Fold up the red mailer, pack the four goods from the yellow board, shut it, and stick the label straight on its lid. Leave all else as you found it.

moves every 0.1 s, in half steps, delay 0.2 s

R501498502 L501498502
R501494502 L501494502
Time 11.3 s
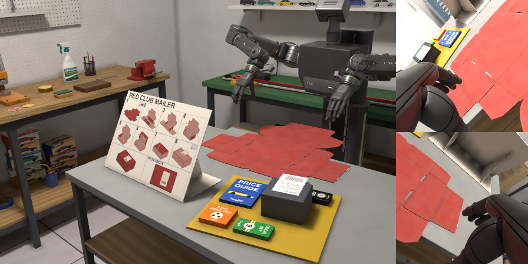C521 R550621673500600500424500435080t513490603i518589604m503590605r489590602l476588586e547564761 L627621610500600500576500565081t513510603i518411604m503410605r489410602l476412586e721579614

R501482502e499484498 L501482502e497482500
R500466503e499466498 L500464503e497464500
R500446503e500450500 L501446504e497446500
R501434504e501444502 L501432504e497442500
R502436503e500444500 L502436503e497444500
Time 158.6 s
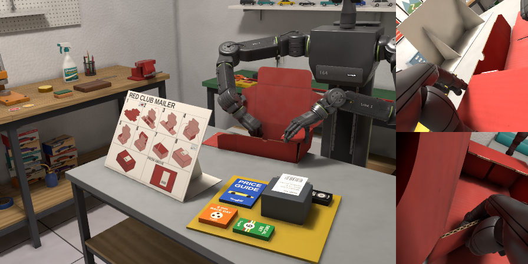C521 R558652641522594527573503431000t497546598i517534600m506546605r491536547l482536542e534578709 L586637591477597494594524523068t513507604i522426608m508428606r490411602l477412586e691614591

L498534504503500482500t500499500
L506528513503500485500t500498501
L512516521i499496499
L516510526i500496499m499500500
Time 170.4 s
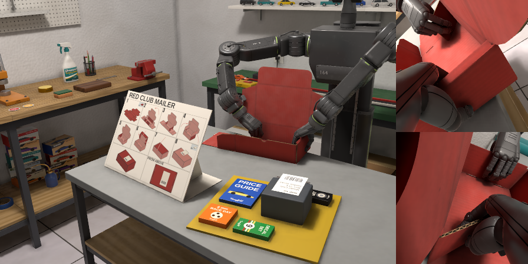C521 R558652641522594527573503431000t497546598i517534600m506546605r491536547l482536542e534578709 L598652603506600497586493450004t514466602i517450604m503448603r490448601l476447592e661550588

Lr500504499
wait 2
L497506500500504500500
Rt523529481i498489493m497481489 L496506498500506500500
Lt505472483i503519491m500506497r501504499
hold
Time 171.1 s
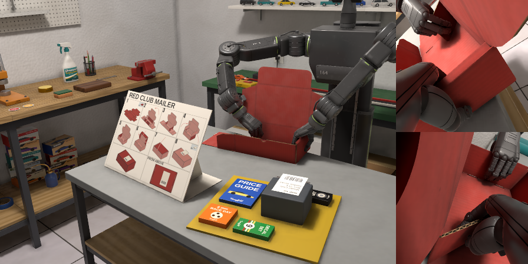C521 R558652641522594527573503431000t497546598i517534600m506546605r491536547l482536542e534578709 L597652603506600497586493449004t513465602i514450604m504448603r489448601l476447592e661550588

L499506498
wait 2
R505502506 L499506498500502500500
R506498511 L497506497500504500500
R506498513 L497506497500506500500e503514495
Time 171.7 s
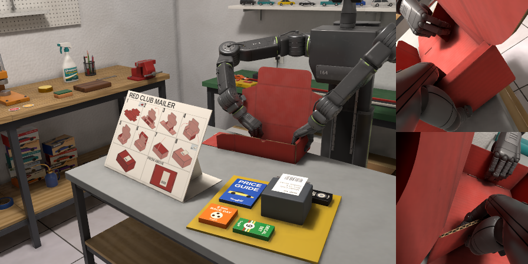C521 R558652641522594527573503431000t497546598i517534601m506546605r491536547l482536542e534578709 L597652603506600497585493447004t513465602i514450604m504449603r490449601l476447592e661551588

R503498513 L497506497498508501500t505473484r500505498e508518491
R500498513t523529480i497488491 L499506496498508501500
R497498513 L498506494500510500500
R494498515 L498506491500510500500t504474485m500507496
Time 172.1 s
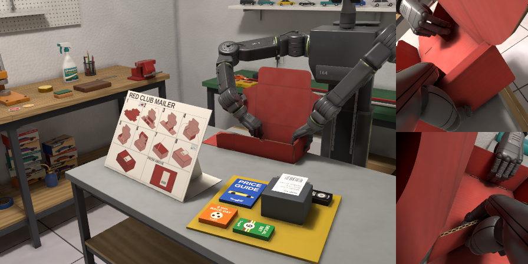C521 R558652643522594527573503431000t497546598i517535601m506547605r491536547l482536542e534577710 L596652602506600497583493444004t513465601i514449604m504448603r490448601l476447592e661552588

R494498518t523528481m497479487 L498506491500512500500e504526492
R495500519 L500506490500512500500e508524491
R495500519t522527482i496484489m497478486 L500506490500510500500t504476486i503522490e508526491
R497500521 L501506489500508500500t503477487m501509496e506524492
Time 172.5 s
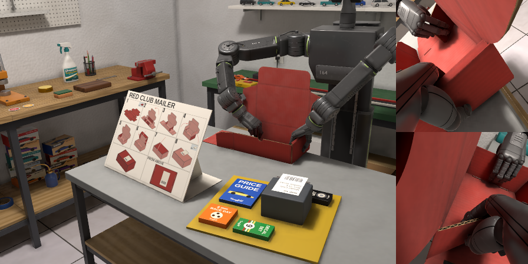C521 R558652644522594527572503431000t498547598i518537602m506548606r491536547l482536542e534577712 L595652602506600496579493439004t513464601i514448604m503447603r489448601l476447592e662554587

R495500522t522526483i495482487m497477485 L500506487498508501500e506524492
R497500521 L501506486497506500500e506524492
R498500520t522525483i495479485 L503506487497506500500t504474482i501521491m500506498r501504499
hold
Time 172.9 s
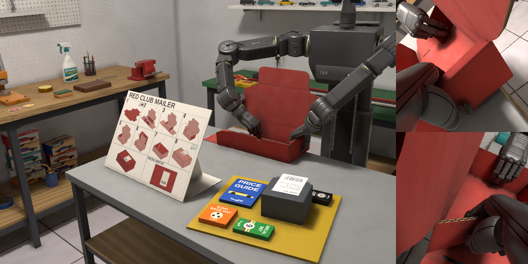C521 R557652646523594527572502431000t498547598i519540603m506550607r491536547l482536542e534577714 L594652602505600497575494434003t514463601i515447604m504447603r489447602l476447592e663557586

R499500511 Ll501503499
Ri494476483
hold
hold
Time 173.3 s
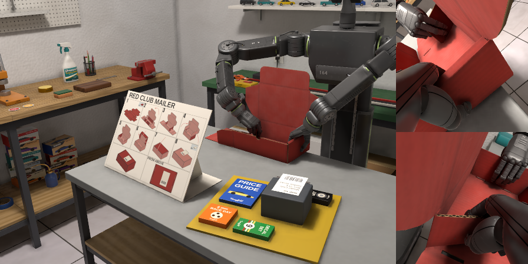C521 R557652648524593526572502430000t498547598i519543604m506551607r491536547l482536542e535577716 L594652601505600496572493431004t515461600i519445605m504445603r490445602l477446592e663559585

R504494505t512514494i497487493m498487494
R508486501t500501500i499500500m500499500 Lt502476484m500509497r500506498l500502500
R510486500t500499500i500501500m500501500
Rt502498501i501501500m501501500
Rt502498500i501501499m500501499
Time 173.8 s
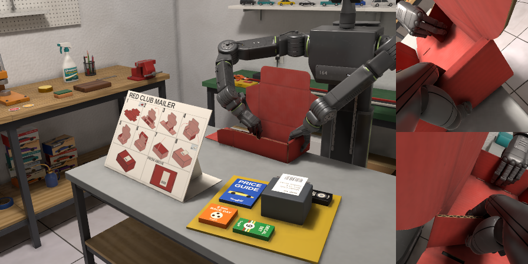C521 R558650648524593527572502430000t496546598i519545605m506552608r491536547l482536542e535577716 L594652601505600496572493431004t515462600i519446605m504445603r490446602l477447592e663559585

R503494497t501497500i500501499m500501499
R502474499t506485503i500509500m500506498r500499503l500499503
R502450499t511476505i500515501m499510498e499480508
R503434500t511479505m499508499r500498506l501498505e499472511 Lt503474483m500507498r500504499
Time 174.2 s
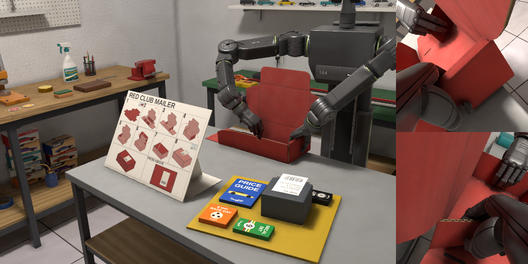C521 R558650648523593527572502431000t498543599i520546604m506554607r491536547l482536542e534576716 L594652600505600495573493432004t515462601i519447605m504446603r490446602l477447592e664559585

R500428500498500501500t508487503i500506501m499503500r500500504l500499502
R490428500487504506500t505495501i500502500m500499500r500500503l501498503
R476428502470508511500t503498500r500500502l501499502
R458430506453512518500t502499500l501499502
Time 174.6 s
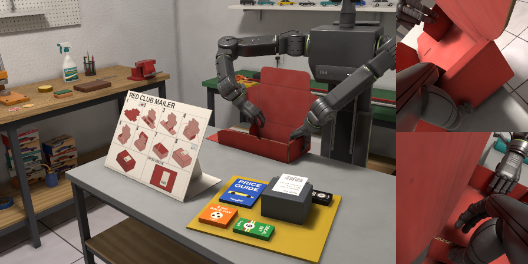C521 R558639648522594526573502431029t510520604i520560605m505562606r491535553l482533547e534572719 L594652600505600495573493432004t515462601i519447605m504446604r490446602l477447592e664559585

R439434511441516520500m500499500r500500501
R418444523445520512500r500500501l500500501
R406456531456522500500
R426472527472516494500
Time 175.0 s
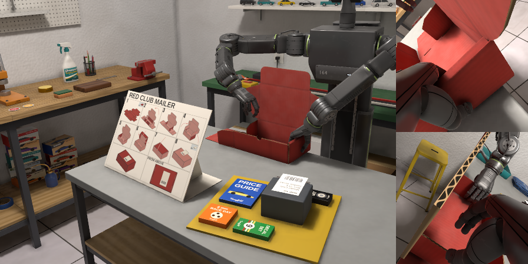C521 R552629648515599503569492428030t512519604i520561605m505561605r491534554l482532549e537570732 L594652600505600495573493432004t515462601i519447605m504446604r490446602l477447592e664559585

R460488515486510496500
hold
hold
hold
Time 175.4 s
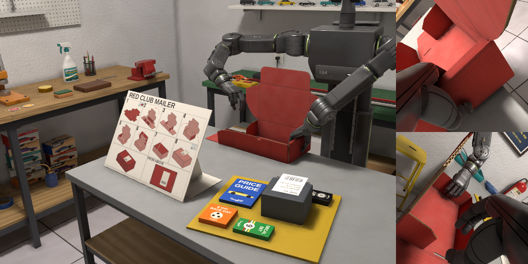C521 R539623652515597481561476424029t512518604i520561605m505561605r491534555l482532550e541571743 L594652600505600495573493432004t515462601i519447605m504446604r490446602l477447592e664559585

hold
R502498499
R503498497 L505506496
R505498491 L509506492 B499498498
R510498484500498500500 L514506486500498500500 B498496497
R512500477 L518506480500496500500 B497495495
R515500472500496500500 L521506475 B496493493
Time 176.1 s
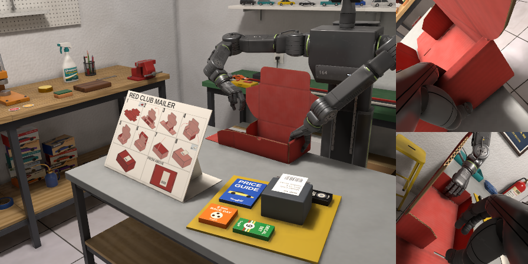C521 R538623651514597481560476424029t512518604i520561605m505561605r491534555l482532550e541571743 L594652600505600495573493432004t515462601i519447605m504446604r490446602l477447592e664559585

R519498463500496500500 L527506470500496500500 B494491491
R522498455500496500500 L530506464499496498500 B493489490
R522498449500496500500 L533506461499494498500t502473482m500507497r500504499 B493488489
R525500444500494500500e480496446 L537506457499494498500 B493487488
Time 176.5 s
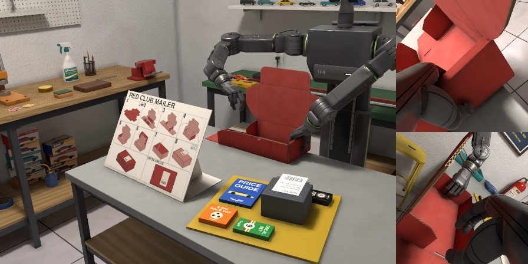C521 R539623652515597481560476424029t512518604i520561605m505561605r491534555l482532550e539571745 L594652600505600496573494432004t516463601i519447605m504447603r490447602l477448592e664559586

R528500441500494500500e481494442 L540506454500494500500 B492487487
R530498438500494500500e482492438 L541506450500494500500 B491486487
R531498436499494501500 L543506450500492500500 B491486487
R531498436500494500500 L543506449 B491485487
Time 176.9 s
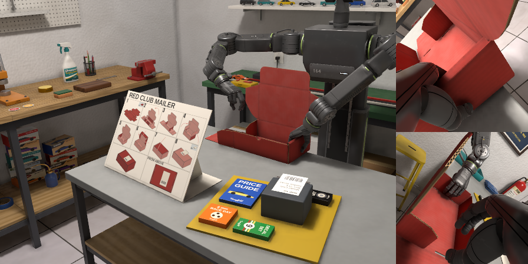C521 R538623652515597482560477424029t512518604i520561605m505561605r491534555l482532550e535570746 L594652601505600495572493431003t515464601i519448604m504447603r490448602l477448592e663559589

R529500437499494501500 L544506450499492499500 B492486486
R529498438500494500500 L542506451 B492486487
R529500441500494500500 L540506452501494499500 B492487487
R528498443500494500500 L537506455501494499500 B492488489
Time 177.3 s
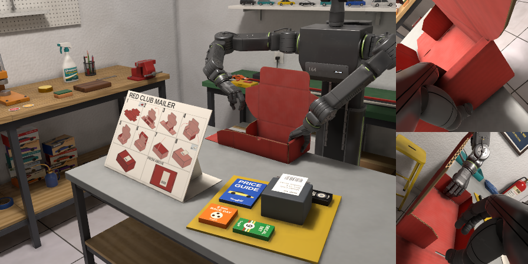C521 R538623652515597482560477424029t512518604i520561605m505561605r491534555l482532550e531570747 L594652601505600496573494431003t515464601i519448604m504447603r490448602l477448592e663560592

R525498449 L533506460500494500500 B493489490
R522498454499496501500e495496453 L532506464499494499500 B494490491
R519498463e496496460 L529506470 B495492492
R515500470499496501500e498496468 L523506475 B497494494
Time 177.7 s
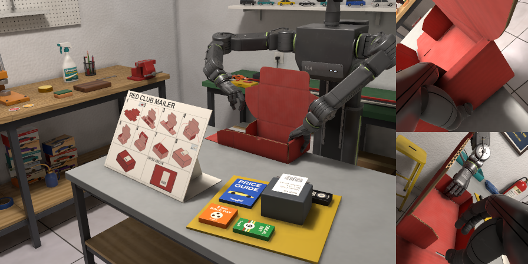C521 R538623652515597482560477424029t512518604i520561605m505561605r491534555l482532550e528570747 L593652601505600496573494431003t515463601i519448604m504447603r490448602l477448592e663561596

R513498477 L518506481500498500500 B498495496
R509500484 L514506485
hold
hold
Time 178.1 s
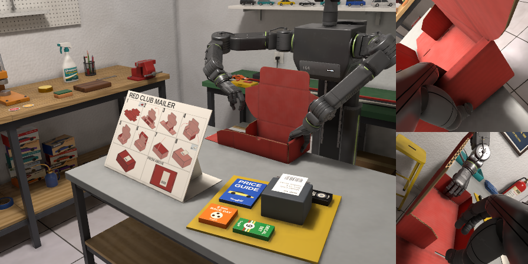C521 R538623652514597482561477424029t512518604i520561605m505561605r491534555l482532550e527569747 L593652601505600495572493431003t515463601i519448605m504447603r490447602l477448592e663561598

R504498498
hold
L506506500
hold
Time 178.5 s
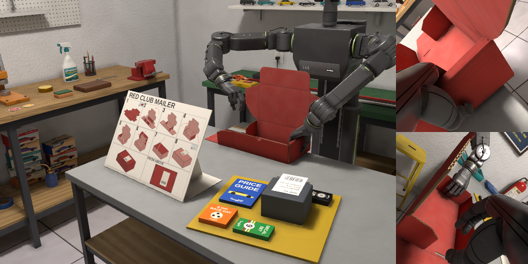C521 R538623651514597482561477424029t512518604i520561605m505561605r491534555l482532550e527569746 L594652600505600496573493432003t515463601i519448605m504447603r490447602l477448592e663561598

hold
Rt502500500i500502501 L503500500500500500500
Rt520510499i501511501m500508502r500499503l500500501 Lt502472481i497521491r501504499l501500500
Rt538527490i502532495m500527502r500502521l500499508
Rt541543476i502549482m499546496r497531544l495514531 Li496522490l500501500
Rt523552465i502546477m498554482r494575532l486548534 Li493524488
Rt497546466m498540480r493580507l481568513
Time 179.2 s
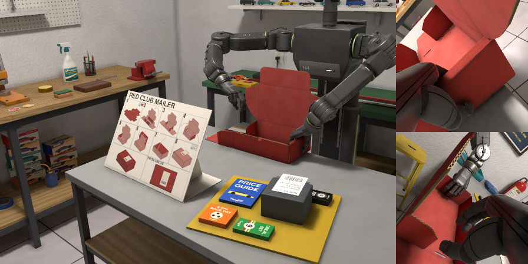C521 R538623651514597482561477424031t524523605i520568606m506565607r491533557l482532550e527569746 L594652600505600496573493432003t516463601i523448605m504447603r490448602l478448592e664561598

Rt487530477m499521485r498554486l488553494 Li498520491
Rt491512491i499502498m500506494r500516492l497523489 Li500519492l501500500
Rt497499501i495486512m499488509r501501500l501505496
Rt497484510i492460524m499447517r501474512l502489507 Li502518493m501506497
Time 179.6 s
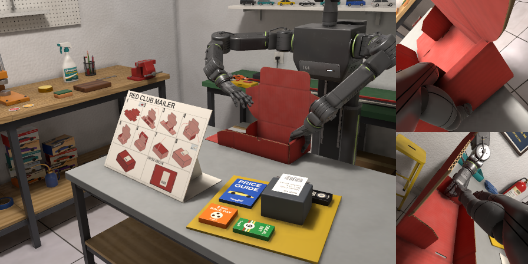C521 R539623651514597482561477424029t555580568i523619584m504624591r485607594l466587584e527569746 L594652600505600496573493432003t514463601i516448605m503447603r490448602l477448592e664561598

Rt489472511i493435522m501418493r504434502l507457509 Li503517493l499501500
Rt479463505i497435509m502428464r505426473l513438487
Rt476466496i499461500m498463459r505449456l512450467 Li500520492
Rt482476496i499490498m500489475l510478469 Lm500506498l500499500
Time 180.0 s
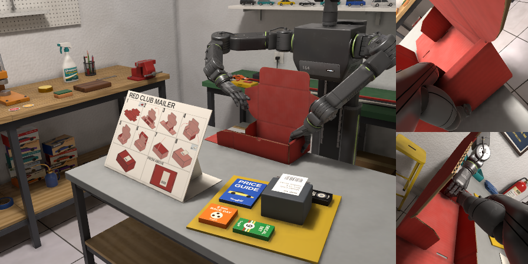C521 R539623651514597482561477424000t544573572i515583606m507574604r487585600l469582585e527569746 L594652600505600496573493431004t513463601i517447605m504447603r490447602l478448592e664561598

Rt491489497i500497499
Rt496496499i500497499m501500497r500500496l501499495 L501500501i502519493
R486500495499506499500t499499499i500498499l500500496 L501502501
R447504484494522497500t497498498i500499500m500500499r500500499 L501504501i500520491l500501500
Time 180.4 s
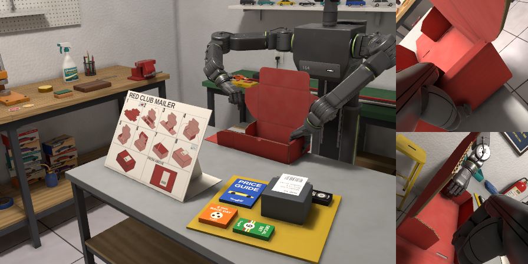C521 R539623651514597482561477424000t521539570i514544606m505537564r492534557l481532554e527569746 L594652600505600496573493431004t513463601i515447605m504447603r490447602l477447592e664561598

R408506473491538495500i500499500 L503508503i498522489e501514499
R388510463490546493500t498499499 L501510501i500521491e503520497
R390514451488546495500 L500512500t506472480i504517493e504518498
R414522437490540496500
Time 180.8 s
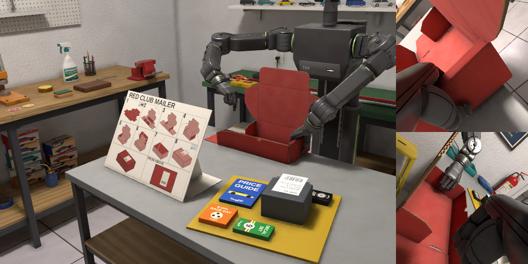C521 R534624649514597479555475421000t519538568i514542605m505537562r492534556l481532551e527571746 L594652600505600496573494432004t513463601i514447605m504447603r491447602l477448592e664561598

R443534423491532498500
R475548412493524499500 Li500519492r500504499
R498560417494518500500
R507574444e517564448
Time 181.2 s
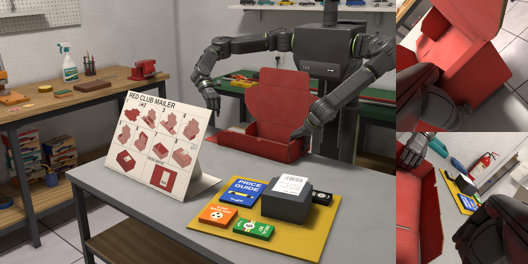C521 R516627639511595470532468411000t518537568i514540605m505537562r492534556l481532550e527575739 L594652600504600495573494432003t514463601i517447605m504447603r491448602l477448592e665563597

R509580478499506501500 Li503517494
R512578508
R520560529
R533534549496498499500 Lt505472481i501519492r500504499
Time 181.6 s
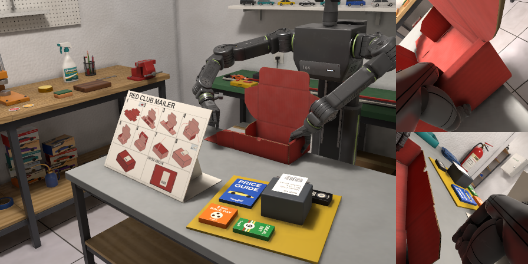C521 R515638629509594467525466409000t518537568i514540605m505537562r492534556l481532550e530584729 L594652600504600496572494431003t513463601i514447604m504447603r490448602l477448592e665563597

R549510559491494498500
R563494555486488495500
R575488536481484494500
R581484512478480491500
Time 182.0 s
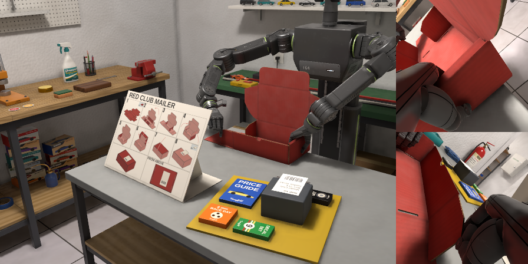C521 R519646634509594466525465410000t518537568i514541605m505537562r492534556l481532550e530589737 L594652600504600496573494431003t514463601i516447605m504447603r490448602l477448592e665563597

R582484488478478491500
R578484465481478491500
R570488447484482494500e517544458
R556492432488492495500e517540445
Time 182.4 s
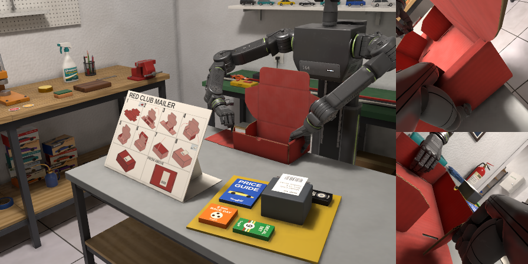C521 R531644639516589458531455416000t518537568i514540605m505537562r492534556l481532550e531593744 L594652600504600496573494431003t513463601i516447604m504447603r490448602l477448592e665563597

R539496422494508497500
R520500416499528499500
R506500422501538501500
R501500449501530501500i500502501
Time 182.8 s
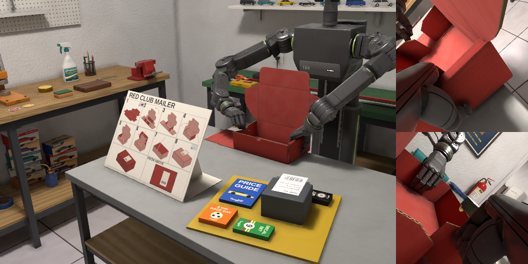C521 R542642630523585452536447424000t518537568i515539604m505537562r492534556l481532550e533600737 L594652600504600496573494431003t513463601i516447604m504447603r490448602l477448592e664563597

hold
Ri499503501
R500500508500496500500
R502498534499480499500
